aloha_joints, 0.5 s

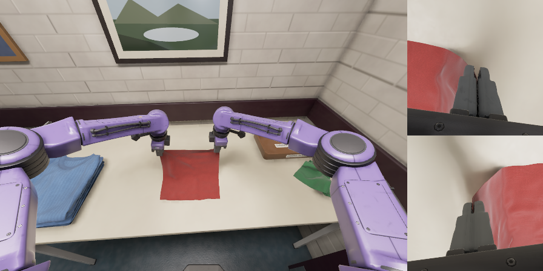R joints 100 19 71 74 -55 -85 -17, 601 -63 161, 12 6 -99, -99 -7 -12, 2. L joints 112 32 56 87 -56 -88 -10, 582 208 160, 11 18 -98, 99 7 13, 6. Torso joints 750. Base. Head 0 43. Camera 133 0 691, 73 0 -68, 0 -100 0
[1.950, 0.559, 0.981, 1.515, -0.979, -1.534, -0.173, 0.07, 1.754, 0.340, 1.246, 1.295, -0.957, -1.482, -0.300, 0.02, 0.750, 0.000, 0.000, 0.000, 0.001, 0.752]

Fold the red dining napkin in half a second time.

[1.914, 0.548, 0.996, 1.478, -1.009, -1.517, -0.187, 0.00, 1.734, 0.321, 1.242, 1.259, -0.985, -1.455, -0.322, 0.00, 0.750, 0.000, 0.000, 0.000, -0.002, 0.753]
